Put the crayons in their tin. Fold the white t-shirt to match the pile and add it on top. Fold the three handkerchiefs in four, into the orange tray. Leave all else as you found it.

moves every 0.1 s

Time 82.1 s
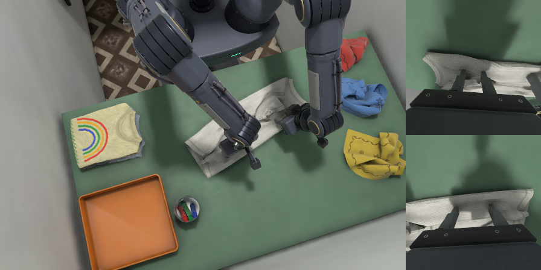C575 R527746303499600500416500446070e481630330 L566743329476591534418500442035e560629355

L499502500500500500500
hold
hold
hold
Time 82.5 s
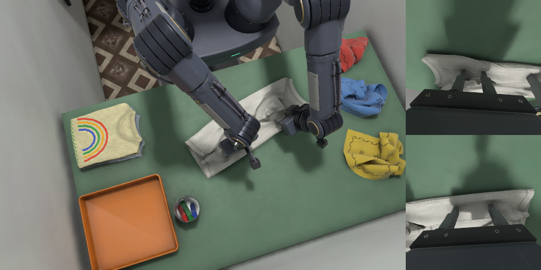C575 R527747303500600500416500447070e481630330 L566744329476591535418500442035e560630355

L498499503
L496500506
L495501509
L494500510
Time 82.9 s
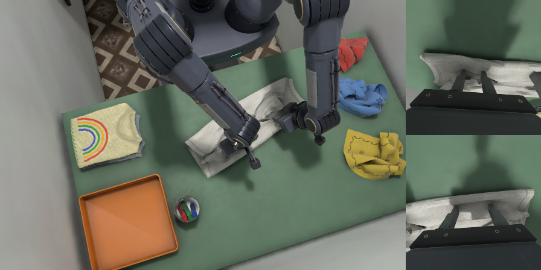C575 R527747303500600500416500447070e481630330 L565744332476591535418500442035e559629355

L493499511499500499500
L493498510498500498500
L493496510497500498500
L494495509496500497500
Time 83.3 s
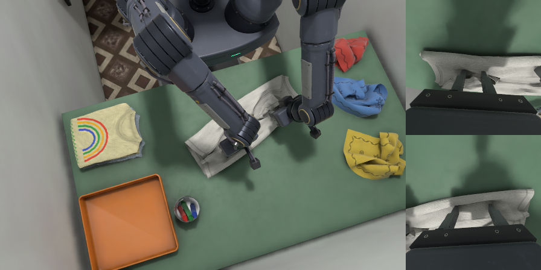C575 R527747303500600500416500447070e481630330 L562743336478593531418500442035e557625358

L494495509495500496500
L494495509494500496500
L494494508493500496500
L494495508493500495500
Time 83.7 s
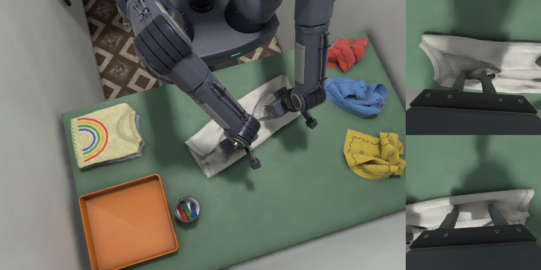C575 R527747303500600500416500447070e481630330 L559741339484596522418500442035e554619364

L494497509493500495500
L494498510493500495500
L494500511492500494500
L493501511492500494500
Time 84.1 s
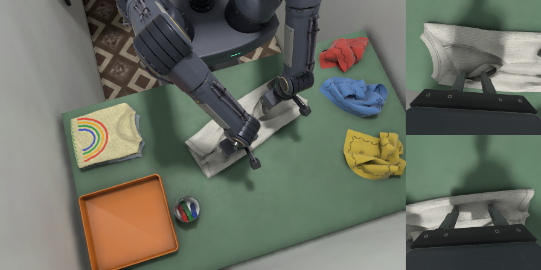C575 R527747303500600500416500447070e481630330 L556741343493599511418500442035e549614371

L492502511492500495500
L492502511492500495500
L492501512494500496500
L493501512497500498500
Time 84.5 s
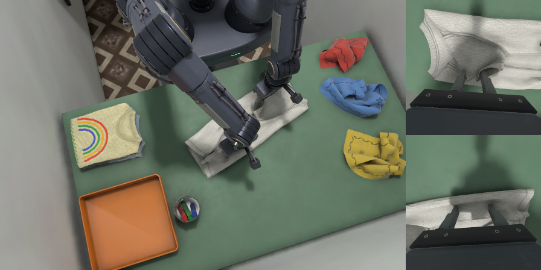C575 R527747303500600500416500447070e481630330 L553742348499600501419500442035e544611376

L493501513499500499500
L492501513
L493499513500501500500
L495495512500502500500
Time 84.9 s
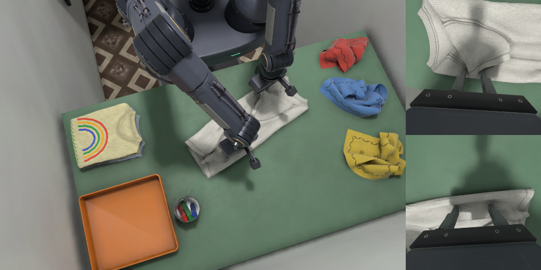C575 R527747303500600500416500447070e481630330 L550742353500600500418500443035e542610378

L500485510500503500500
L505476507500505500500e500486527
L508471507500507500500
L508471506500507500500
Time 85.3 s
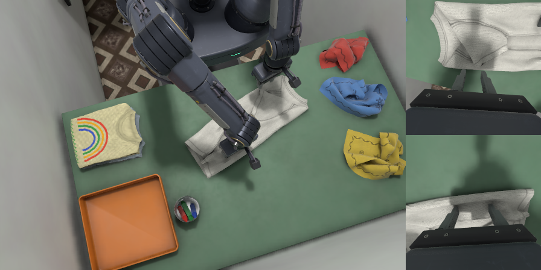C575 R527747303500600500416500447070e481630330 L552731357500600500413500450035e543604389

L507476505500505500500
L505484503500504499500
L503491501
hold
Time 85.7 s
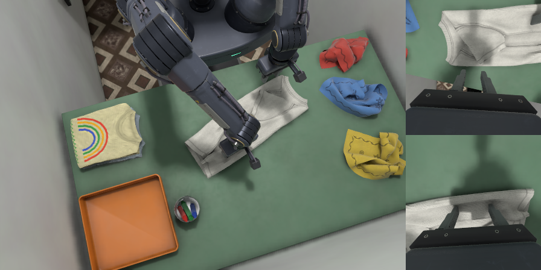C575 R527747303500600500415500447070e481630330 L554725358500600500411500454035e545600399

hold
L499500501
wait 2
R499498501500500500490 L505496500
R499493501500500500490 L511492499
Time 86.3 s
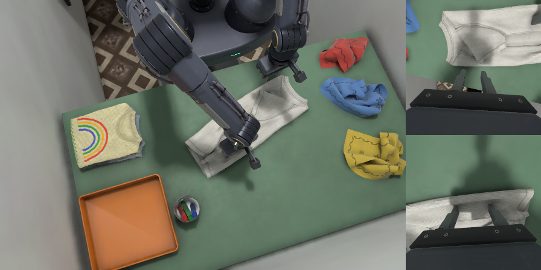C575 R527746303500600500416500446070e481630330 L555725357500600500411500454035e546600399

R499485501500501500490 L518487498
R499479501501502500500 L525483496
R496480500503506500486 L527483495500501500500
R493484498504510501500 L528485493500502500500
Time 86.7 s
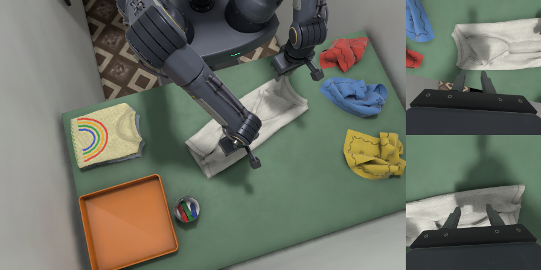C575 R526739303500600502413501451060e478626332 L565718356500600500411500455035e552599403

R491488497506512501500 L527488492500502500500
R489491497507514500500e487503493 L525490493500502500500
R488493497508516500500 L523491493500503499500
R488494497508517501500 L523491493500503499500
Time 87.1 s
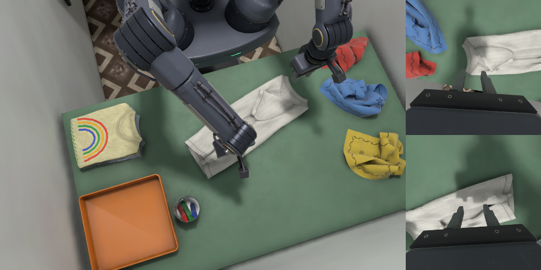C575 R521735301500599512405504470046e473626330 L576714352500600500409500458035e558598404

R488494497508516501500 L524490492500503500500
R489494497508516500500 L524490493500503500500
R489494497507516500500 L523491493500503499500
R488494497508516501500 L523491492500503499500
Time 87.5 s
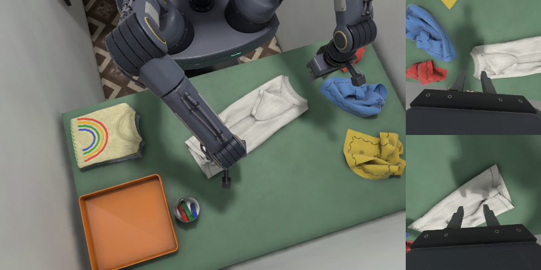C575 R516732299504597524400505496046e469627328 L587709348500600500407500463035e563599402

R488493497508516501500 L523491493500503500500
R488494497508516501500 L524491493500503500500
R488493497507516500500 L524491492500503500500
R489494497507515500500 L523491492500503500500
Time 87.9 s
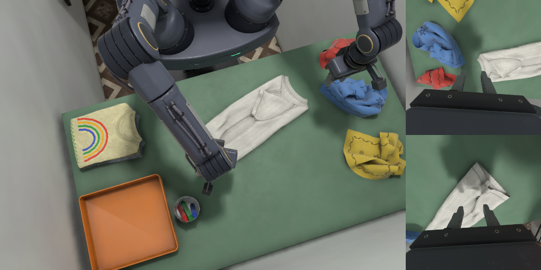C575 R512730298509594533402503518046e464628327 L597706345500600500406500467035e566600399

R489496497508515500500 L523491492e503505488
R490498498508515498500 L524492492500502499500
R490501499508515496500 L523494491
R491502500509515495500 L523496491
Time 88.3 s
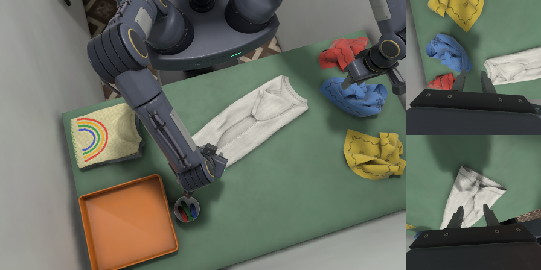C575 R507729296521589541410502543046e459631325 L609702341500600501405500470035e568603394

R493504501509514494500 L524497490
R494506500508514493500 L523497490
R493507500508514492500 L523498490
R493506501508514493500 L522498490
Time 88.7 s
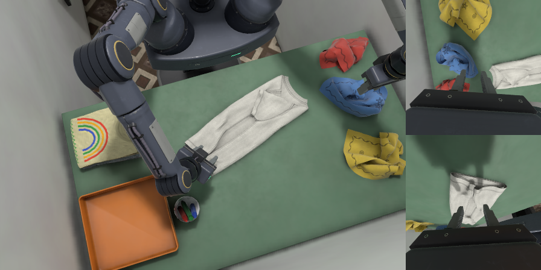C575 R504731296540580546422503562046e451635322 L619702336500600501405500470035e572606387

R493506501509514493500 L523497490
R493506501508514493500 L523497491
R493507501507513493500 L521498491
R494509501506511494500 L519498492
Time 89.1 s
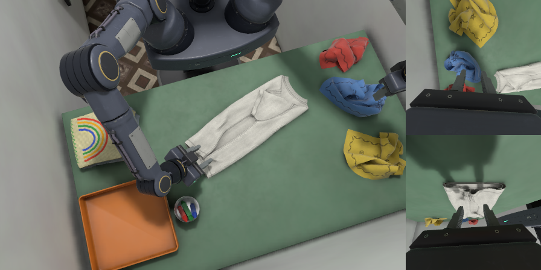C575 R501735296557569545437501578046e443640321 L629701331500600501405500470035e577611381

R497511501505507496500 L512498495
R498512501503504498500 L506498497
R499510500501502499500 L503499500
R499507501
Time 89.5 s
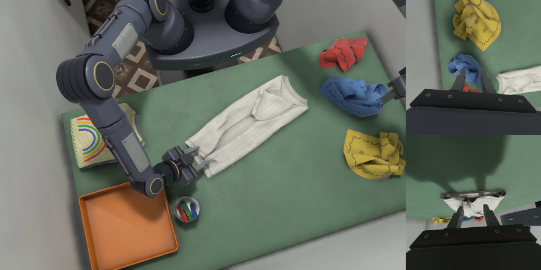C575 R500740296563564544443500582046e440644319 L633700330500600501405500470035e579613379

R500504501
L500499501
hold
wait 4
R500498501
